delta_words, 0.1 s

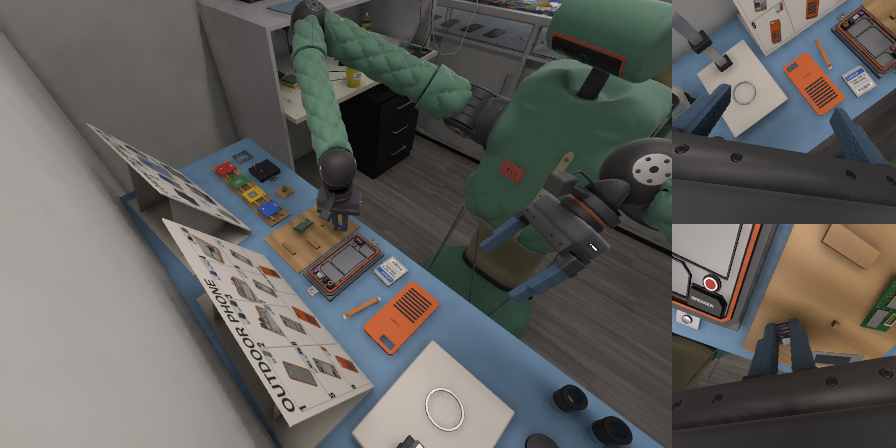R -12 644 554, 0 100 1, -99 0 14, 14. L 250 416 264, -65 73 -19, 6 30 95, 110. Base. Camera 1483, -3 75 66, 100 4 0

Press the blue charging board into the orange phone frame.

R right 0 close 1 L right 0
